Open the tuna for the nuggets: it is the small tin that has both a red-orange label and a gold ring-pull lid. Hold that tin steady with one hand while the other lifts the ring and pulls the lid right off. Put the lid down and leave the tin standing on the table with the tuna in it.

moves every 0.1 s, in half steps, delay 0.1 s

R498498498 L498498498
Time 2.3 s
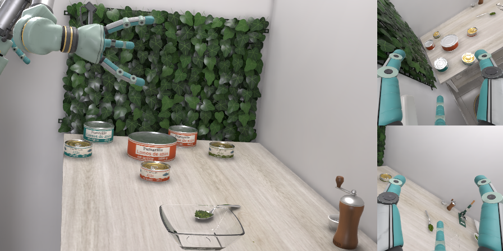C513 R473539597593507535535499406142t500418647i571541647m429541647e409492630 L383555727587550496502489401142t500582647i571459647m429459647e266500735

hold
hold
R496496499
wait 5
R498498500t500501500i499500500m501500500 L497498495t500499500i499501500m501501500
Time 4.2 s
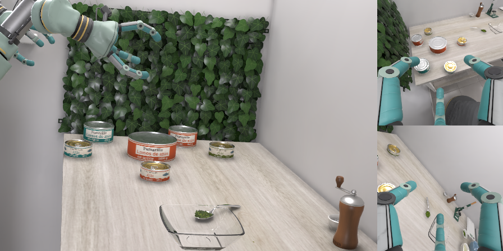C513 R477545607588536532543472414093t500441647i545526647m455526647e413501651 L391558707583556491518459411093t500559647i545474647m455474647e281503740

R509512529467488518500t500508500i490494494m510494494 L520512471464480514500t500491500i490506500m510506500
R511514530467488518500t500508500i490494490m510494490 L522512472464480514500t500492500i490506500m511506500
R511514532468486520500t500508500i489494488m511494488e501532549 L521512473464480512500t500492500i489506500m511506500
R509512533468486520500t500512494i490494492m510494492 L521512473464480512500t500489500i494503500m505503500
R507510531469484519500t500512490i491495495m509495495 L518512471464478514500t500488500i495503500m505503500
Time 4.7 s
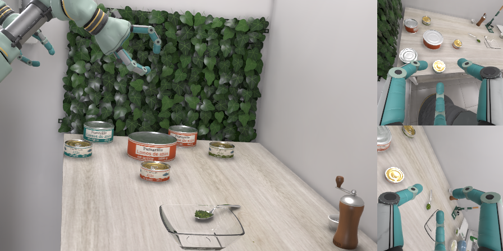C513 R479549614578556528556459428059t500454647i528516635m472516635e415508663 L396561701578561487537439430061t500546647i530482647m470483647e289503739

R507510531469484519500t500511488i492495498m508495498 L520510471466478514500t500487500i497502500
R509512531471482519500t500511491i495497499m505497499 L520512469466478514500t500496499i494503498m506503498
R511514530471482519500t500509495i496498500m504498500 L522512470467478516500t500487496i482511493m518510493e544508494
R511512530474480520500t500507498 L521512473467476516500t500496499i496502499m504502499
R509512531474480520500t500505499 L521510473467476516500t500489497i490506496m510506496
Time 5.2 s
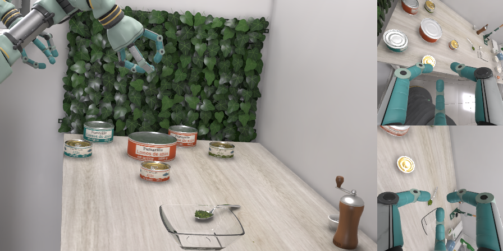C513 R482553621564573522571454447032t500472633i519511633m481511633e415514670 L401564694573567483555429456031t500529645i518490644m482490644e299505738

R509512531474480520500t500505500 L520512471469476515500t500502502i509495503m491495503
R509512533474480520500t500498500i499499500 L520512471469476515500
R509512533476478522500t500499499i496498498m504498498 L520512471469476517500t500505502
R509512533478476521500t500502500i501500500m499500500 L520512471469474517500
R509512531479476523500t500504500i498499499m502499499 L520512471469474517500m498499501
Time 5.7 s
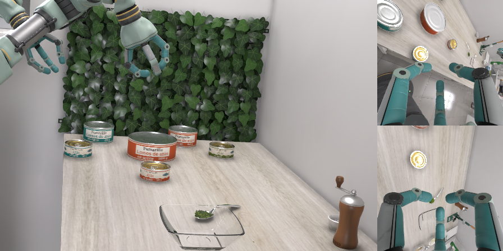C513 R484557628547587515586459469027t500474632i517510632m483510632e416518674 L406568688567571479570430487041t500530646i525486646m476486646e308507736

R511512530479476523500t500505499i496498498m504498498e506508501 L520512471471474517500
R511512530481476523500t500501501i501501501m499501501 L520512471471474517500
R509512533481474523500t500500501 L521512473471474519500
R509514533483474524500 L522510470471474519500
R509514533483474524500 L520512471471472519500
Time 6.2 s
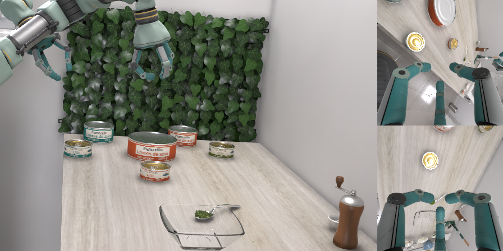C513 R487560635528596508596473493025t500478633i517510632m483510632e417519674 L412571681561575476579441518043t500530646i525485646m474485647e317509733

R511514530485474524500m499500500 L520512471473472518500
R511512530487474523500 L520512471473472518500
R511512530487474525500 L521510473474472520500
R509512531489476525500 L521512473476472520500
R506510525492480520500 L516508478481478515500
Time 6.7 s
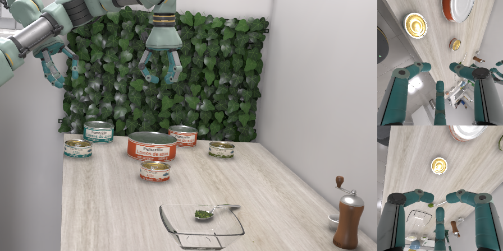C513 R489564642507600500599493515027t500478633i518511633m481511633e421521671 L417574675555579472580461546043t500530646i525485646m474485647e326512729

R504506516495486513500 L509506486488486509500
L500500492493492504500
R497498503 L497498497
hold
R496496499500500500500
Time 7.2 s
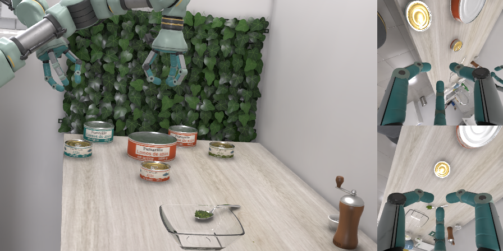C513 R490566645499600497597502523027t500478633i518511633m481511633e425522668 L419576672553580471577470556043t500530646i525485646m474485647e330514727

hold
R498498498
hold
hold
R494496499 L494496499
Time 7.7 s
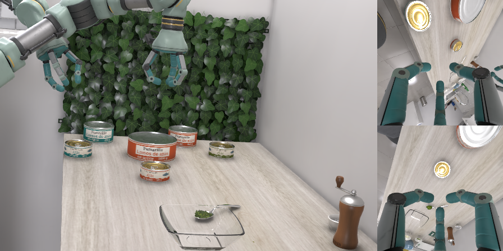C513 R490566645499600497597502523027t500478633i518511633m481511633e425522668 L419576672553580471577470556043t500530646i525485646m474485647e330514727

R492494500 L492494500
hold
hold
hold
hold
Le503498495
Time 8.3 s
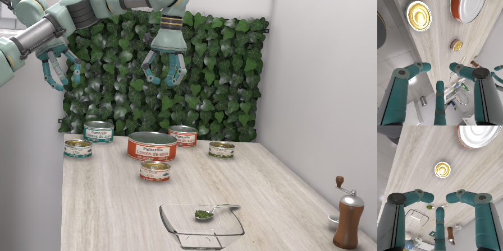C513 R490566645499600497597502523027t500478633i518511633m481511633e425522668 L419575672553580471577470556043t500530646i525485646m474485647e329514727

Le498484482
Le495474470
Le494472466
Le494474466
Le496476466
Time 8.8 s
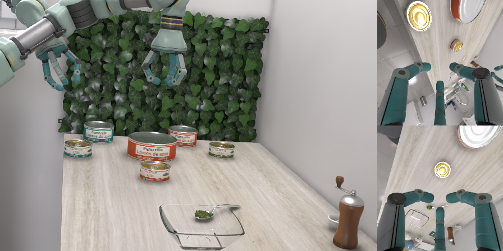C513 R490566645499600497597502523027t500478633i518511633m481511633e425522668 L419575672553580471577470556043t500530646i525485646m474485647e328509722

Le498482472
hold
hold
hold
hold
R496504499e503508497 L496504499e507512503
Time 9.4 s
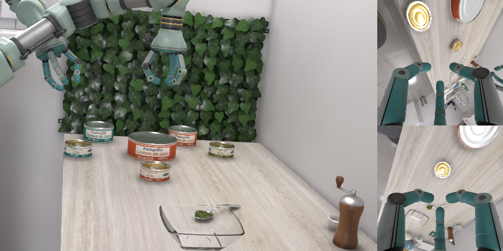C513 R490566645499600497597502523027t500478633i518511633m481511633e425522668 L419575672553580471577470556043t500530646i525485646m474485647e326505717

R496516499e503520497 L495518497e507526503
R496534499e503538497 L496534499e507542503
R496548499e506552499 L498550498e507554503
R498560500e507562503 L498560500e509560502
R498556500e507560503 L496556499e507558503
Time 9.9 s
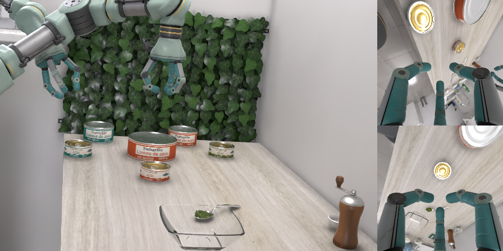C513 R490573645499600497597502523027t500478633i518511633m481511633e424527668 L419583672553580471577470556043t500530646i525485646m474485647e327510717

R496548499e506556501 L496550499e505554503
R495542497e504550499 L496542499e505552503
R493542497e504550499 L496542499e505552503
R496542499e505552497 L496542499e505554503
R498546500e506556499 L498548500e505556503
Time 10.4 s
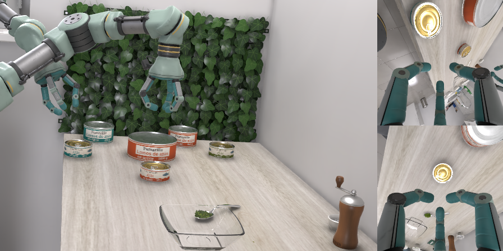C513 R490585645499600497597502523027t500478633i518511633m481511633e424539669 L419594672553580471577470556043t500530646i525485646m474485647e327521716

R498546500e505554497 L498548500e505556503
R498546498e506554499 L498548498e505556503
R496542499e503550497 L496542499e503554503
R496534499e505546493 L496534499e501552504
R496520499e505532493 L496520499e501538504
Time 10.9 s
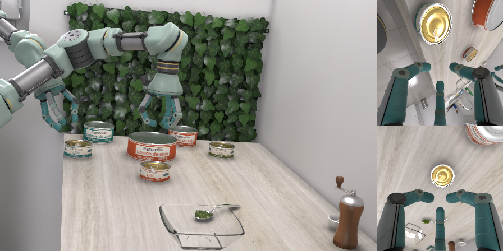C513 R490596645499600497597502523027t500478633i518511633m481511633e425550669 L419606672553580471577470556043t500530646i525485646m474485647e327533717

Le503520503
hold
hold
hold
hold
hold
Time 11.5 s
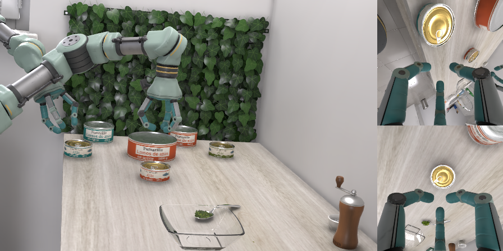C513 R490598645499600497597502523027t500478633i518511633m481511633e424553668 L419607672553580471577470556043t500530646i525485646m474485647e327537717

hold
R495502495500500502500e503498493
R493510487498502502500e501488485
R490518482499506504500e497478478
R487526480499506504500e494470473
R487532487499504504500e492464465
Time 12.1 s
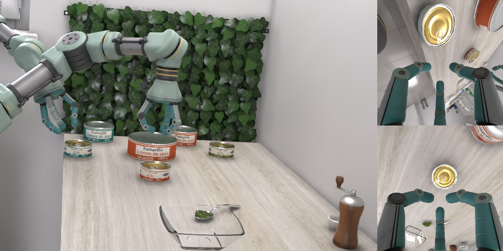C513 R489600643497600496597504522027t500478633i518511633m481511633e424551666 L419608672553580471577470556043t500530646i525485646m474485647e327537717

R488534494e489460461
R491530506500498498500e487460460
R493524516501496496500e488464464
R495518522501494494500e489472470
R497512521501496494500e493480477
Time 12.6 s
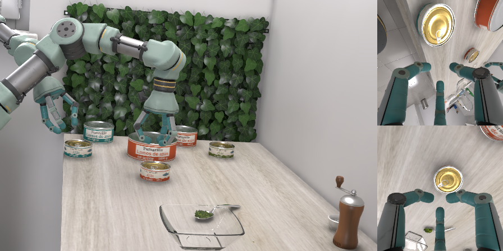C513 R487608643496600496598505521027t500478633i518511633m481511633e420542658 L419607672553580471577470556043t500530646i525485646m474485647e327537717

R497504515501496496500e496490484
Re503496493
hold
hold
hold
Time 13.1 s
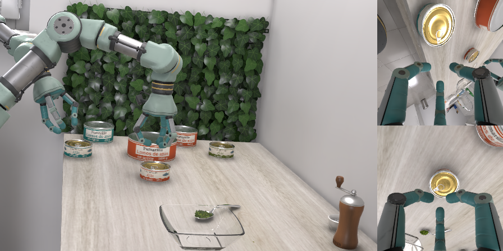C513 R488610646499600497597502524027t500478633i518511633m481511633e419538654 L419607672553580471577470556043t500530646i525485646m474485647e327537717

hold
R498512498500502500500
R498528500
R498550500500504498500
R496562501e514522515
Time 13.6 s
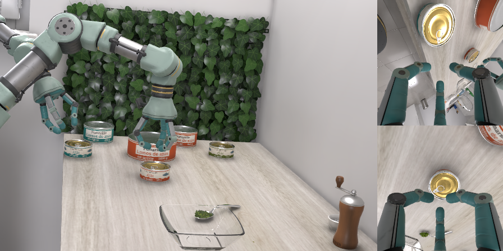C513 R488613646498600497597502523027t500478633i518511633m481511633e419539655 L419608672553580471577470556043t500530646i525485646m474485647e327537717

R496558499
R496546499
R498530498
R498520498
R498512500
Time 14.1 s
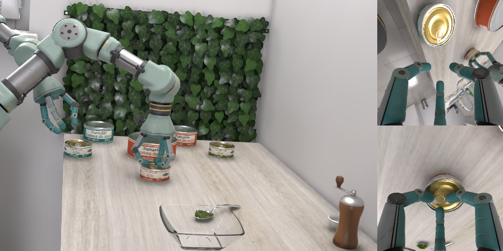C513 R488625646499600496598502522027t500478633i518511633m481511633e421542658 L419608672553580471577470556043t500530646i525485646m474485647e327537717

R498508500
R496506499i501500500
L498498500
hold
Ri502500501
hold
Rt500503501i498498501m503498500
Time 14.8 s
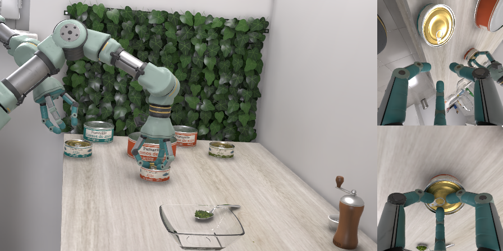C513 R488626646499600496598501522026t500479632i518511632m482511632e422543658 L419608672553580471577470556043t500530646i525485646m474485647e327537717

Rt500504501i497498501m504498500
Rt500504501m504498500
Rt500504500i497498501m504498500
Rt500501500i497498501m502499500
Rt500498500i497497501m499500500
Ri497497501
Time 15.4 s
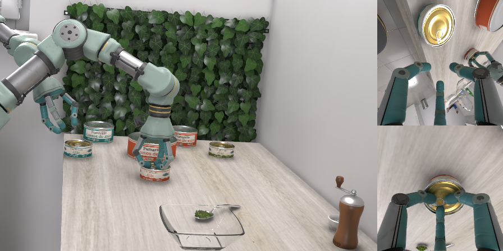C513 R488626646500600497598501522018t500483633i515509632m485509633e422543658 L418607672553580471577470556043t500530646i525485646m474485647e327537717

Ri497498501
Ri497498501
Ri497498501
Rt500501500i500500501m501500500
Rt500503499i497498498m505498498
Rt500504499
Ri496498498
Rt500504498i495497497m506497497
Rt500504498i494496497m507496496
Rt500505497i494496496
Ri493495496m508495495
hold
R498502498498504500500t500506496i492495494m509494494
R498502498497506503500
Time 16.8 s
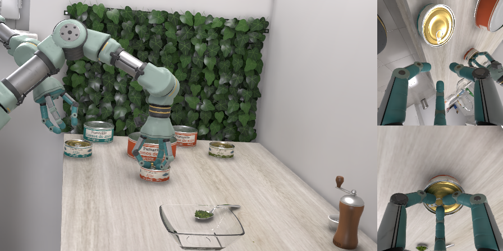C513 R488626646500600497598501522016t500483632i512507631m485509632e422543658 L419607672553580471577470556043t500530646i525485646m474485647e327537717

R498504500495506503500t500507496i490494494m511494493
R496506501
R496508499496502501500t500509495i489494493m512493492
Ri488494492
Rt500510494i487493492m513492491
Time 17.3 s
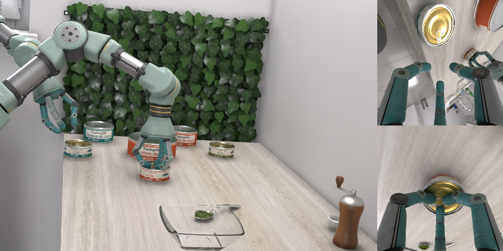C513 R488626646499600494598502519016t500483632i512507631m485509632e422545660 L418607672553580471577470556043t500530646i525485646m474485647e327537717

hold
Rt500511494i486493491m514491490
Rt500511493i485493490m515491489
R496510501493500504500
R496514501487500505500t500512492i484492489m516490487
R496516501483500506500
R496520501483502506500t500513491i484491489m518489486
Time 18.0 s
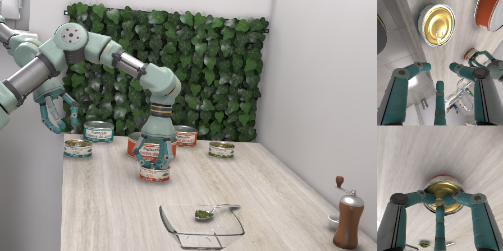C513 R488626646498599490598504520016t500483632i512507630m485509632e422546661 L418607672553580471577470556043t500530646i525485646m474485647e327537717

Rt500514491i483490488
Ri483490488m519489485
Rt500515490i482490487m520489484
hold
Rt500516489i481489485m521488482
hold
Rt500517488i480488484m522487481
hold
R496522499489500507500t500518488i479488483m523487480e511522512
R498522500483500508500t500518487i478488482m523486479
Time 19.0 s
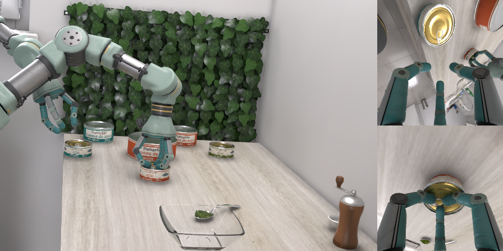C513 R488626646497599486598506519016t500483632i512507630m485509633e423548664 L418607672553580471577470556043t500530646i525485646m474485647e327537717

R498524498479502509500t500519487m524486478
R498524498477502509500t500519486i478487481m524486477
R495526497477502509500
R495528495476500512500
R494532493478500511500
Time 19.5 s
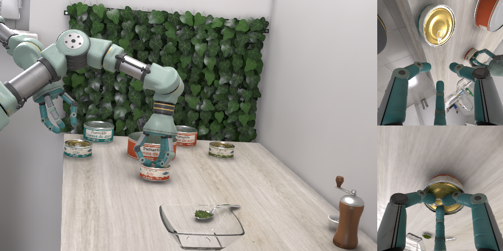C513 R488625647494597477598510518016t500482632i511506630m485509633e424552667 L418607672553580471577470556043t500530646i525485646m474485647e327537717

R496534491480502511500
R493538489483502508500
R495542489
Rt500520485i478488481m525486476
R495542489
